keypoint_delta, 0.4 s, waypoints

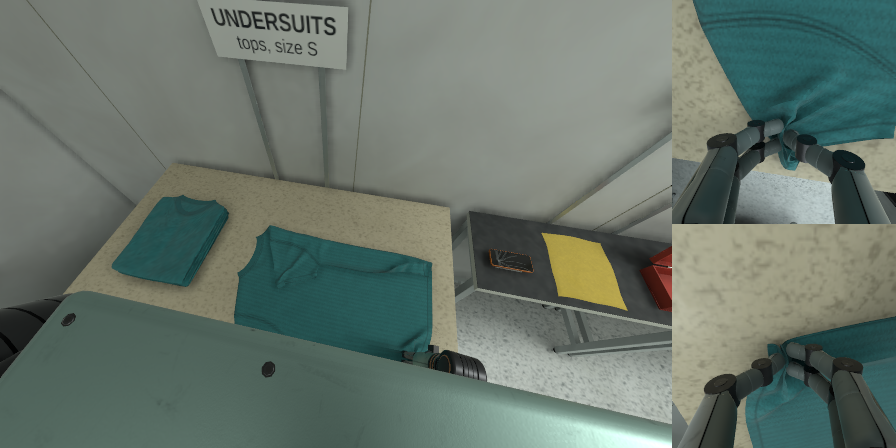R 228 801 37, -11 99 13, -97 -14 20, 0, tips 0 -7 142, 12 11 144, -12 9 145. L -260 801 41, -11 99 13, 97 13 -19, 0, tips 0 8 141, 12 -9 144, -12 -8 144. Base. Head 12 57. Camera 818, 0 84 54, 100 0 0

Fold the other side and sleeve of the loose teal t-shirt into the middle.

R501494504495499495504500494t500521488i500481492m500482492 L499482505505500496505501496t500480489i500517492m500516492 B500500500
